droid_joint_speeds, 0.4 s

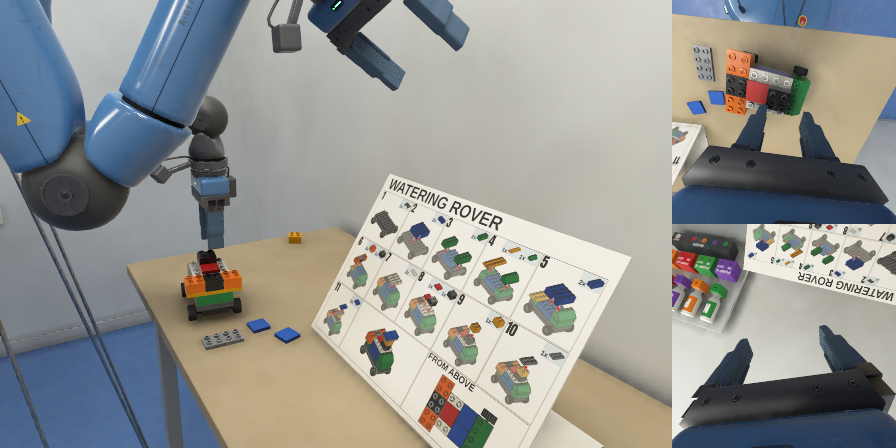R joints 4 12 141 0 -98 -32, 551 -249 456, 81 -6 -58, -25 86 -44, 94. L joints -18 -13 117 0 -104 28, 335 131 124, 0 0 -100, -17 99 0, 47. Torso joints 786. Base. Camera 293 -762 449, 29 90 -32, 95 -30 3

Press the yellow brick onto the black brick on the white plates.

[0.00, 0.00, 0.00, 0.00, 0.00, 0.00, 0.00, 0.72, 0.34, -0.30, 0.01, -0.05, 0.14, 0.50, 0.000, 0.000, 0.000, 0.000]
